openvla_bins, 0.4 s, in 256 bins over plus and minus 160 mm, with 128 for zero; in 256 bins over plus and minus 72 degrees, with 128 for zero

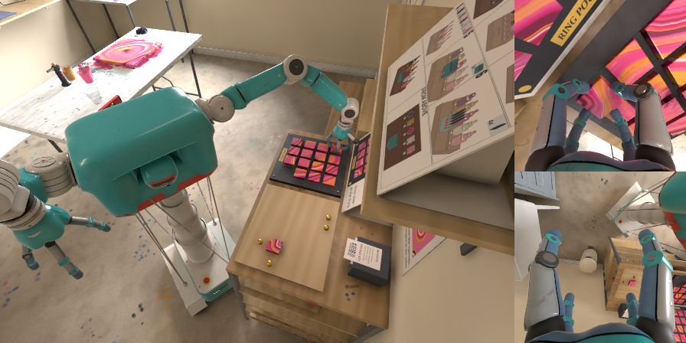R -399 159 558, 5 64 77, 83 -46 33, 126, tips 0 -73 123, 72 0 123, 0 72 123, -72 0 123. L 378 -116 1226, -1 66 75, -34 71 -62, 45, tips 0 30 123, 29 0 123, 0 -29 123, -30 0 123. Base. Camera 1781, -4 -64 -76

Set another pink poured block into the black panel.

128 128 128 128 128 128 255 128 128 128 128 128 128 128 128 128 128 128 128 129 130 132 128 128 128 62 128 128 128 128 128 128 128 128 128 128 128 128 128 128 128
